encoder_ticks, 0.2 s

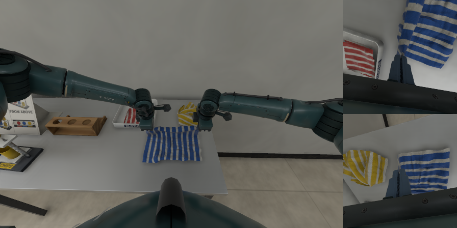R joints 79 35 -94 96 65 -74 -24, 518 -135 113, 26 0 -96, -96 0 -26, 2. L joints 101 22 -125 93 -97 54 -15, 520 98 115, 27 0 -96, -96 0 -27, 2. Torso joints 495. Base. Head 0 43. Camera 112 0 578, 73 0 -68, 0 -100 0
2944,2441,975,3141,2793,1207,1776,2,3198,2294,630,3111,940,2662,1880,2,495,0,0,2048,2047,2537

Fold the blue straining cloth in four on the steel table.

2920,2477,948,3241,2676,1229,1871,4,3188,2311,613,3209,772,2658,2041,4,495,0,0,2048,2048,2537
